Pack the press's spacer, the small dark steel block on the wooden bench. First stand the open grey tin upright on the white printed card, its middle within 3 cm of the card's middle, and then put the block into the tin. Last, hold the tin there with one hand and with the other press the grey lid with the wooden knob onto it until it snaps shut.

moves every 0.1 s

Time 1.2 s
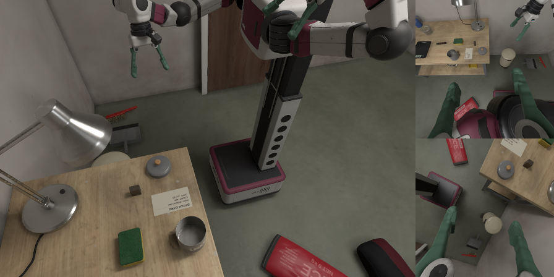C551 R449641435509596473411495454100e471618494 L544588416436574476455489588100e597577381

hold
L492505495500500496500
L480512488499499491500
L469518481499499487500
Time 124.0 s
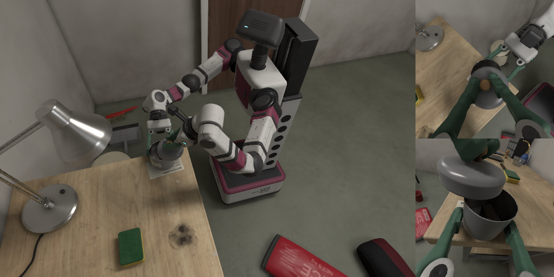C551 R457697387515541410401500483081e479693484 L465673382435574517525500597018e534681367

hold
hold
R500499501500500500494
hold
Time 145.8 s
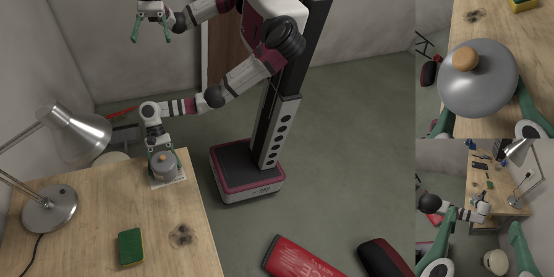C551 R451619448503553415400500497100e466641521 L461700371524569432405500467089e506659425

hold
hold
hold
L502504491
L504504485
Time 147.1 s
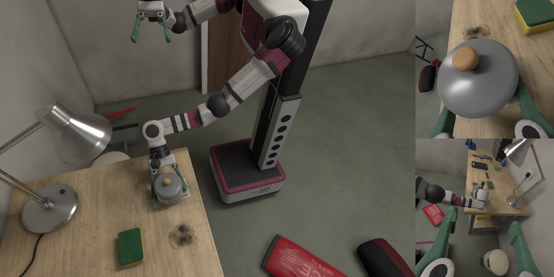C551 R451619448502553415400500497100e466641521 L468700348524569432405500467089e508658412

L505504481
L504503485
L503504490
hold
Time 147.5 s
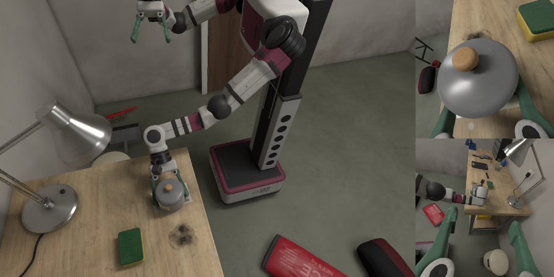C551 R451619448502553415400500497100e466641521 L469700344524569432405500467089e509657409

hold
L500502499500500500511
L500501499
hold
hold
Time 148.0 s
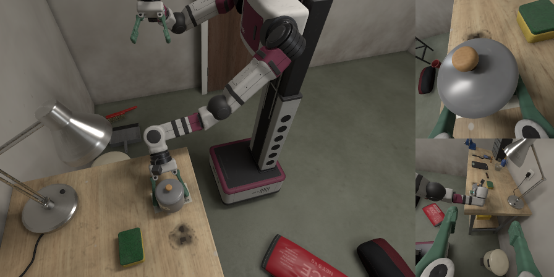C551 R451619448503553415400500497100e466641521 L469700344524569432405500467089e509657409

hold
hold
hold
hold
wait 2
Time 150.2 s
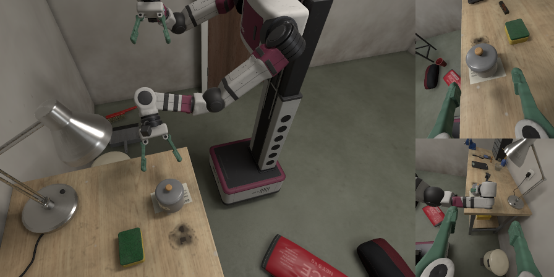C551 R450620447503553415400500497100e466641521 L462676363523570432405500468100e504656417

L494478517
L494480516
L496484513
L498490508
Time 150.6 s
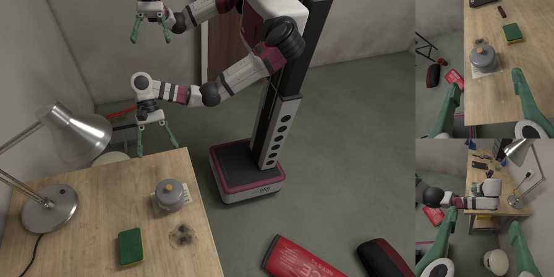C551 R450620448503553415400500497100e466641521 L460668370523570432405500468100e501652420

L499496503
L500499501
hold
L500500500
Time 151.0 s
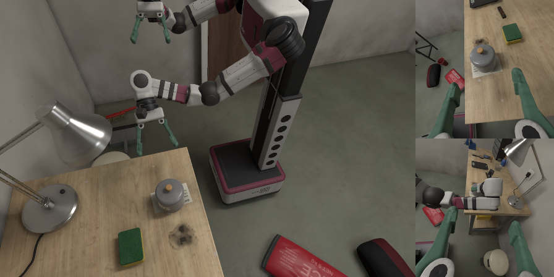C551 R450620447503553415400500497100e466641521 L459668370523570432405500467100e500652421

hold
hold
hold
hold
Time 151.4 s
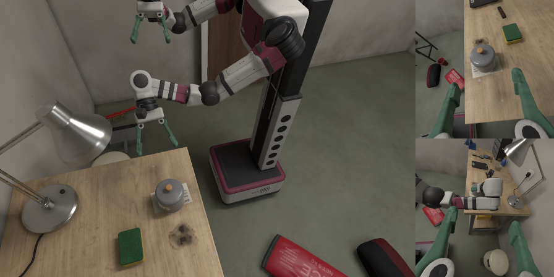C551 R450620447503553415400500497100e466641521 L459668370523570432405500467100e500652421

done
